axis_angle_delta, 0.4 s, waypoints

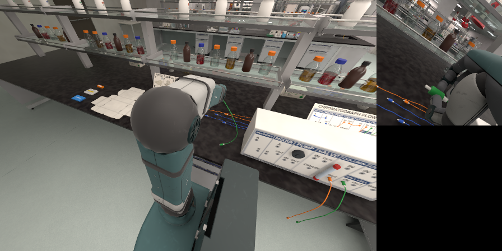R 71 -530 1185, 8 -40 -91, -14 -91 39, 1, tips 18 34 107, 19 56 108, 7 45 63. Base. Head -66 46. Camera -27 99 1595, 29 -64 -72, -91 -41 0

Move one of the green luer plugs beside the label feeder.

position: 2.5 -0.4 -1.8; rotation: 0.59 -0.80 0.11 4.6; gripper: 0.0; thumb: 0.1 0.8 -0.4; index: 0.1 -0.8 -0.5; middle: 0.0 0.0 0.0
base: 0.0 0.0 0.0
head: 0.2 0.0
